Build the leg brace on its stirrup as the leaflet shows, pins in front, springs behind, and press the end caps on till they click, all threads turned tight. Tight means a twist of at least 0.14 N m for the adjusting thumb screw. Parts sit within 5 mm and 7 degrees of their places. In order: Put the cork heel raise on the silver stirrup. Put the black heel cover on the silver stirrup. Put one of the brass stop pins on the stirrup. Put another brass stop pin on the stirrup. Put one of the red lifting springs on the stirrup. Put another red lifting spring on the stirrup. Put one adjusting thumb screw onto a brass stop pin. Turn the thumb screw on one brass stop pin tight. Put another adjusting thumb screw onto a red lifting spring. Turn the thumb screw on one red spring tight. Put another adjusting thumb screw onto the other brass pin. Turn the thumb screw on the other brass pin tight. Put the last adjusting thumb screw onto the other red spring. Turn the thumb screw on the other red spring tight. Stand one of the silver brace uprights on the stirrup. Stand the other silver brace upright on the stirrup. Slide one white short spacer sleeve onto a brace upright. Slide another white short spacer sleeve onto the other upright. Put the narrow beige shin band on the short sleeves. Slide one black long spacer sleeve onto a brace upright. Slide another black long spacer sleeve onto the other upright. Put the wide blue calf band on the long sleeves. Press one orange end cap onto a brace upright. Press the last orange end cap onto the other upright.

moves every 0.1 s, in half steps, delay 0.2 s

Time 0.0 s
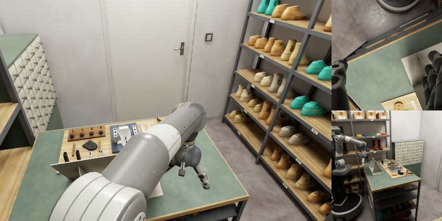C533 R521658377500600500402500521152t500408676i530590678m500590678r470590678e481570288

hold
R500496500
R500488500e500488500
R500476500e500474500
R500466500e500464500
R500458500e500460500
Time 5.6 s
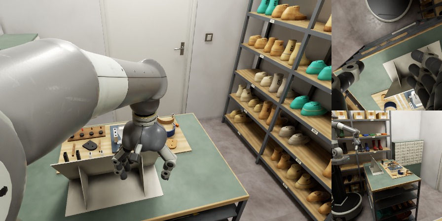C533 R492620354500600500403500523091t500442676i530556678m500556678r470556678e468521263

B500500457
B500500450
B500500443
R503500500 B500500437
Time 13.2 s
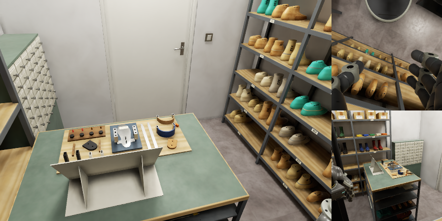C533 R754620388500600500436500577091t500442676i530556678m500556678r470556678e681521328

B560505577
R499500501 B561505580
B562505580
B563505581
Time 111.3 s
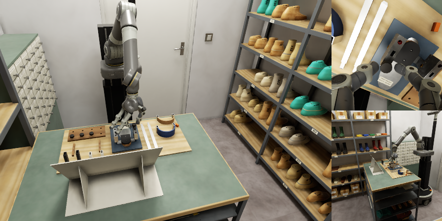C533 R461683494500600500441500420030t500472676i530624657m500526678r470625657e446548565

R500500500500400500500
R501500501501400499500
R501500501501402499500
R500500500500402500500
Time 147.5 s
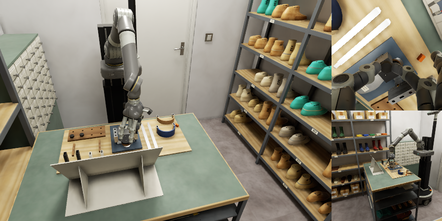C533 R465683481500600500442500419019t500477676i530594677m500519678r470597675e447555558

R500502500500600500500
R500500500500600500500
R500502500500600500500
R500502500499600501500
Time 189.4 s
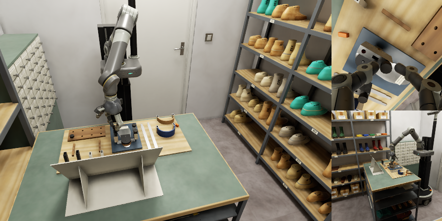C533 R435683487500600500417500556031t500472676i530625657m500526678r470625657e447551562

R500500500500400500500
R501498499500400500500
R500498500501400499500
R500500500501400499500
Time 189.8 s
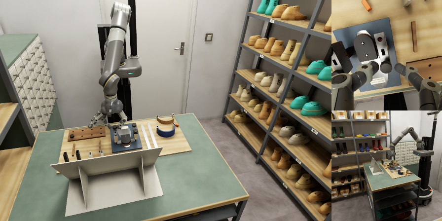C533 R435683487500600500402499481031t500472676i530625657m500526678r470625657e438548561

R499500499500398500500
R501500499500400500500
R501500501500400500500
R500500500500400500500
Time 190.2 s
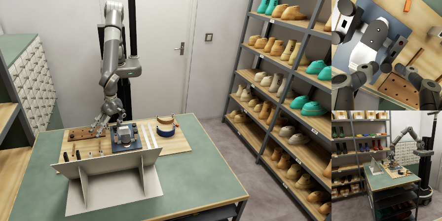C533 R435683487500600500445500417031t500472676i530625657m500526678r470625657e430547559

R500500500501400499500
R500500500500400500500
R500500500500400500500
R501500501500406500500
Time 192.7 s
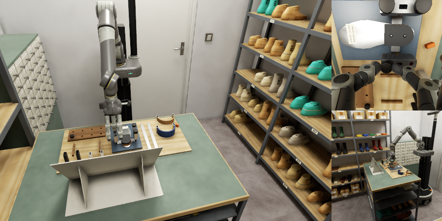C533 R435683487500600500502500400019t500477676i530606670m500520677r470606670e425547559

R500498500500600500500
R500498500500602500500
R500500500500602500500
R500498500500600500500e530504505
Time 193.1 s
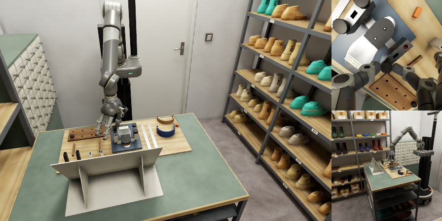C533 R435684487500600500431500428019t500477676i530599675m500520677r470599675e433548560

R500498500500600500500
R500500500499602501500
R500500500499602501500
R499498501500600500500
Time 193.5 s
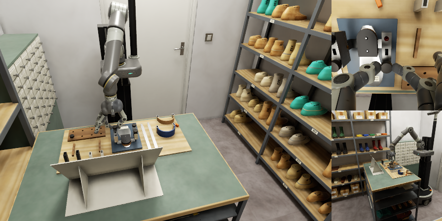C533 R435684487500600500400500498019t500477676i530598675m500520677r470598675e440549561

R499500501500600500500
R500500500500602500500
R500498500500602500500
R500500500500600500500
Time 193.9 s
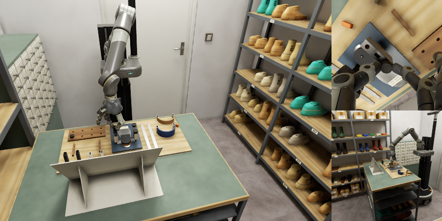C533 R435684487500600500428500569019t500477676i530598675m500520677r470598675e450552562

R500500500500600500500
R500500500500602500500
R500500500501594501500
R500498500501580501500
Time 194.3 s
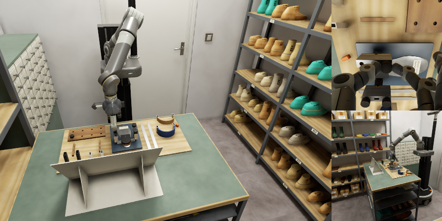C533 R435684487501600500499500600019t500477676i530598675m500520677r470598675e460557564

R500500500500556500500
R499500501499524501500
R499498501500506500500
R500498500500500500500
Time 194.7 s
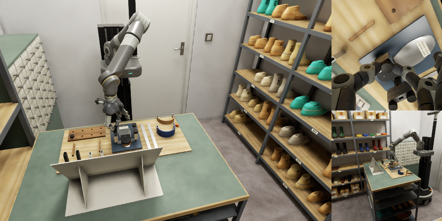C533 R435684487500600500540500591019t500477676i530598675m500520677r470598675e466561565

hold
Rt500504499m500495499
Rt500499500m500499500
Rt500498500m500501500
Rt500497500m500503500
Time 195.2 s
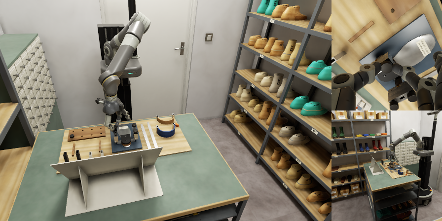C533 R435683487500600500540500591023t500476676i530598675m500521678r470598675e466561565

Rt500496500m500504500
hold
Ri500510494r500510494
Ri500515491r500515491
R500500500500484500500i500516490m500501500r500516490e487490498
R499500501500454500500i500514490r500514490
R499500501500428500500i500511491r500511491
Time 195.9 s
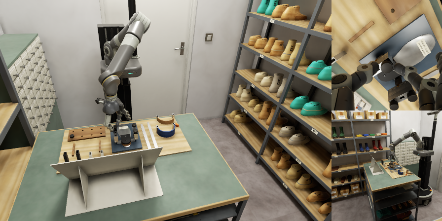C533 R435683487500600500539500592029t500472676i530609670m500525678r470609669e465561565

R499500501500410500500i500510492r500510492
R500500500500402500500
R499500499500398500500i500504497
R499500499500398500500r500501499
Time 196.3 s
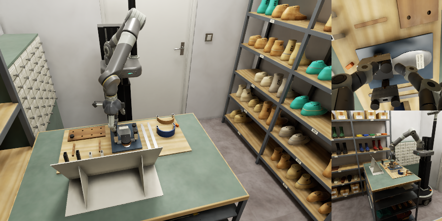C533 R435684487500600500481500598030t500472676i530623659m500526678r470623659e456555564

R500498500500400500500
R500498500500400500500
R499500499500398500500i500501499
R499500499501398499500
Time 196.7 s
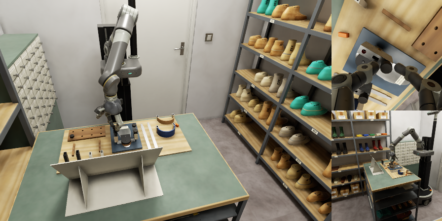C533 R435684487500600500417500556030t500472676i530624658m500526678r470624657e447551562

R500500500501400499500
R500498500500400500500i500502498
R500498500500400500500
R500500500500400500500
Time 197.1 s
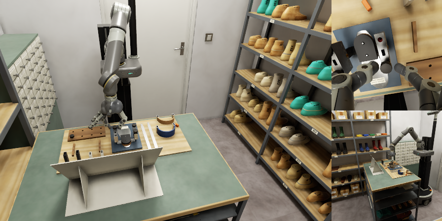C533 R435684487500600500402500480030t500472676i530623658m500526678r470625657e438548561

R500500500500400500500
R500500500500400500500
R500500500501400499500
R500500500501400499500
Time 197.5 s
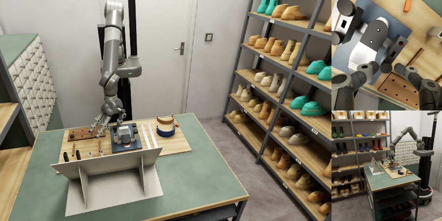C533 R435684487500600500445499417030t500472676i530623659m500526678r470625657e430547559

R500500500500400500500
R501500501500398500500
R501500501500398500500
R500500500500406500500
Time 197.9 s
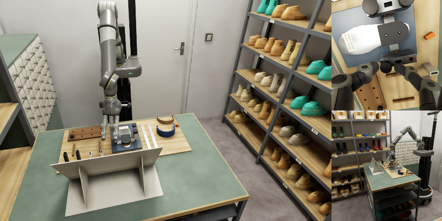C533 R435684487500600500520500402030t500472676i530623659m500526678r470625657e422547558

R500500500500420500500
R500500500500444500500
R500500500500476500500
hold
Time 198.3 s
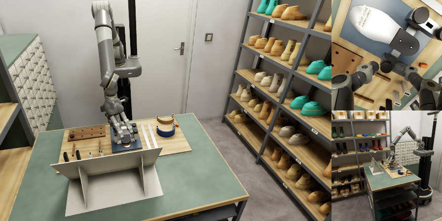C533 R435684487500600500577500436030t500472676i530623659m500526678r470625657e416547557

hold
Rt500506500i500502498m500495500
hold
Rm500495500
Rt500501500m500495500
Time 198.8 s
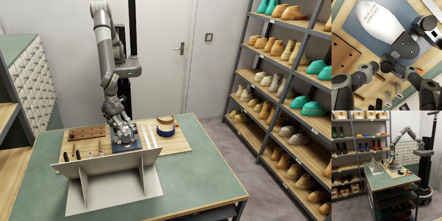C533 R435684487500600500580500440027t500474676i530623659m500524678r470625657e416547557

Rt500502499m500498499
Rt500505498i500501499m500494498r500497503
Rt500509497i500497503m500490496r500493506
Rt500509497i500493506m500489496r500493506
R500498500500516500500t500509497i500491507m500489496r500492506
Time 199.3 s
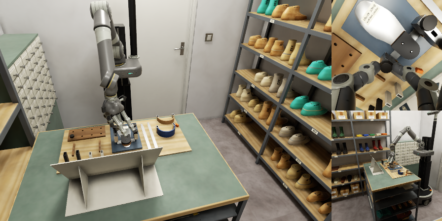C533 R435684487500600500580500440021t500476676i530622660m500520678r470624658e416547557

R500498500500544500500i500491507r500492506
R501500499500572500500i500493505r500492506
R500500500500592500500i500495504r500492505
R500498500500598500500r500492505
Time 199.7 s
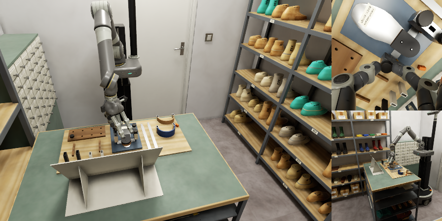C533 R435684487500600500564500423020t500477676i530612667m500520678r470614666e419547557

R499498499500600500500r500492505
R499500499500602500500r500492505
R500500500500602500500
R500498500500602500500
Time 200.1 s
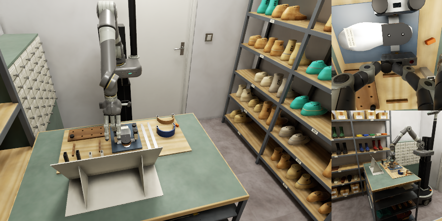C533 R435684487500600500493500400019t500477676i530607671m500520678r470605672e426547559

R500500500500600500500
R500500500500600500500e530504505
R500498500500602500500
R500500500500602500500
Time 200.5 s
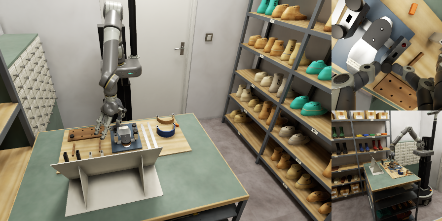C533 R435684487500600500424500435019t500477676i530606672m500520678r470600675e434548560

R499500501499600501500
R499498501500600500500
R500498500500602500500
R500500500500602500500
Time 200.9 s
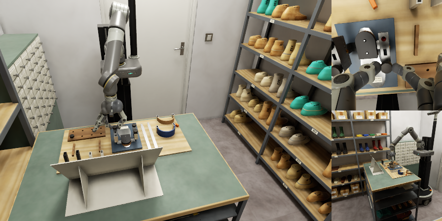C533 R435684487500600500400500507019t500477676i530606672m500520678r470600675e442550561

R500498500500600500500
R500498500500600500500
R500500500500600500500
R500498500501602501500
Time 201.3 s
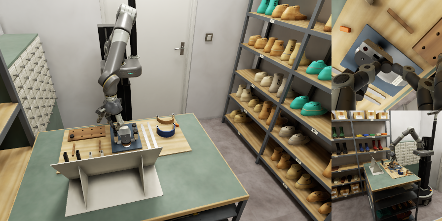C533 R435684487501600500435500576019t500477676i530606672m500520678r470600675e452553563

R500498500501602501500
R501500501500594500500
R501498501499580501500e531518507
R500498500500556500500
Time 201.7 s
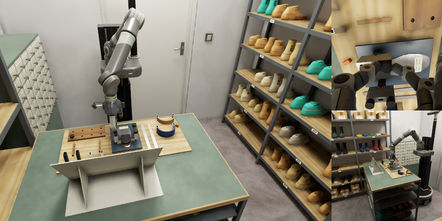C533 R435684487500600500508500600019t500477676i530606672m500520678r470600675e462559564

R500498500500526500500
hold
hold
hold
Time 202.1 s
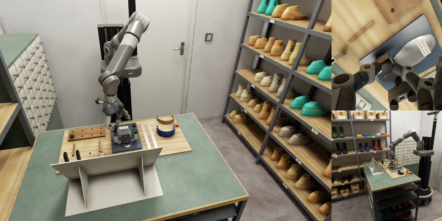C533 R435684487500600500541500591019t500477676i530606672m500520678r470600675e465561565

hold
hold
R500496503
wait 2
Rt500506498i500501499m500492497
Rt500502499i500501500m500497499
Rt500499500m500501500
Rt500498500i500502499m500502500
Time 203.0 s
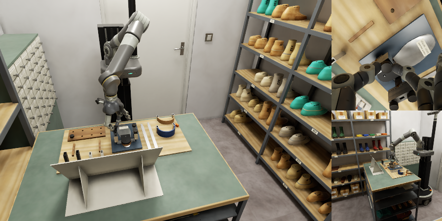C533 R435684487500600500540500591020t500477676i530605672m500520678r470600675e465561565

R500498500t500497500m500504500
Rt500497500i500499501m500504500
Rt500497500i500499500
Ri500507495m500502500r500510494
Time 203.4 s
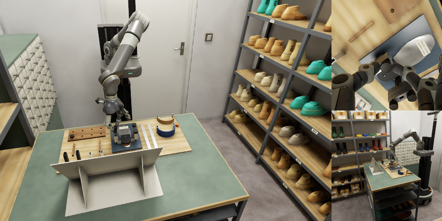C533 R435683487500600500540500591025t500474676i530607671m500523678r470600675e465560565

R500500500500494500500i500512491r500514491
R499500501500470500500i500512491m500501500r500515491
R497500500500440500500i500515488r500513490
R497500500500418500500i500512490r500512490
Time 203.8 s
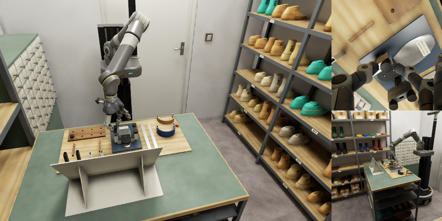C533 R435683487500600500536500593030t500472676i530610669m500525678r470609669e463560565

R499498499500404500500i500511491r500509492
R500498500500400500500r500506495
R500498500500398500500i500506494
R500500500500398500500
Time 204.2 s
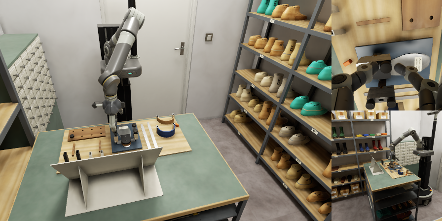C533 R435683487500600500471500596031t500472676i530619662m500526678r470622658e455554563

R500500500500400500500i500505496
R500500500501400499500i500503497
R499498499501400499500
R499498499500400500500i500505496
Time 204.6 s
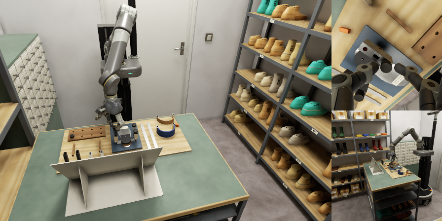C533 R435683487500600500412500547031t500472676i530620661m500526678r470624657e445550562

R500500500500400500500i500503497
R500500500500400500500
R500500500500398500500i500505496
R500500500501400499500i500503497
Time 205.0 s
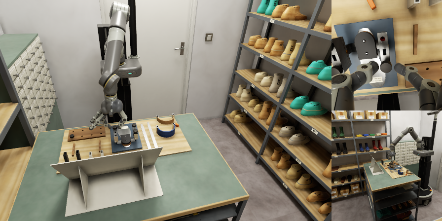C533 R435683487499600500404499471031t500472676i530620661m500526678r470624657e437548561

R501498499501400499500
R501500499500400500500i500505496
R500500500500400500500i500505496
R501500501500398500500
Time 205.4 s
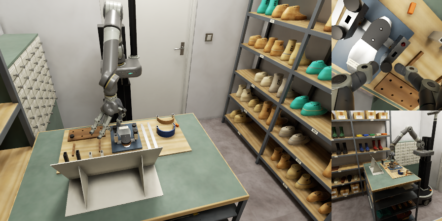C533 R435683487500600500453500412031t500472676i530619662m500526678r470624657e428547559

R500500500500400500500i500503497
R500500500500400500500
R500500500501402499500i500501499
R500500500500412500500
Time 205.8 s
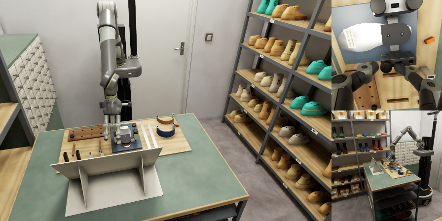C533 R435683487500600499529500404031t500472676i530624658m500526678r470624657e421547558

R500500500500428500500
R501500501500460500500
hold
R500500500500500500500
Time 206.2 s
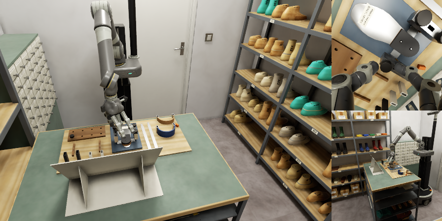C533 R435683487500600500579500439031t500472676i530625657m500526678r470624657e415547557

Rt500505500m500496500
Rt500506500m500495500
hold
Rt500506500m500495500
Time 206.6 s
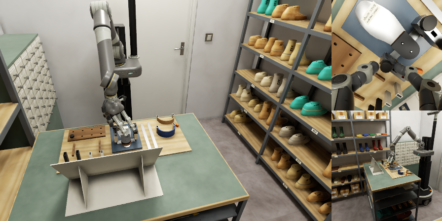C533 R435683487500600499580500440025t500474676i530625657m500523678r470624657e415547557

Rt500500499m500495500
Rt500503499i500499501m500497499
Rt500506497i500495504m500493497r500495504
Rt500510497i500493506m500489496r500493506
R500498500500504500500i500493506m500490496r500492506
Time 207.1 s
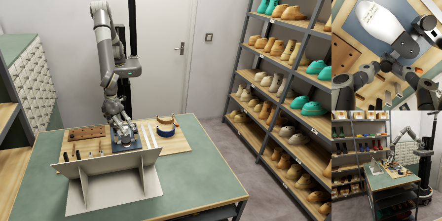C533 R435683487500600500580500440021t500476676i530624658m500520678r470624658e416547557

R500498500500530500500i500492506m500490496r500492506
R500498500500560500500i500492506r500492506
R500498500500582500500i500492506m500489496r500492505
R500498500500596500500i500492505r500492505
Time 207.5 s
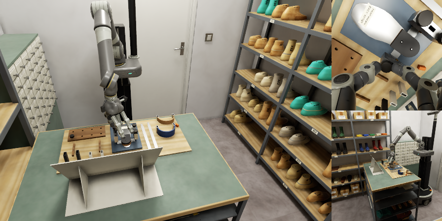C533 R435683487500600500564500423019t500477676i530614665m500520678r470614665e418547557

R500498500500602500500i500492505r500492505
R500498500500602500500i500493504r500492505
R500498500500600500500i500492504r500492505
R500498500500600500500r500491504
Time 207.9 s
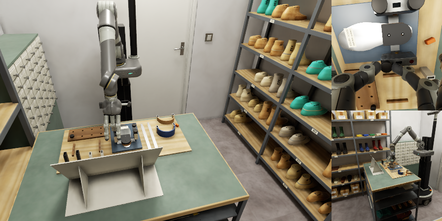C533 R435683487500600500493500400019t500477676i530605671m500520678r470605671e425547559

R500498500500602500500i500494503r500493503
R500498500500602500500i500494503r500495502
R500498500500600500500
R500498500500600500500
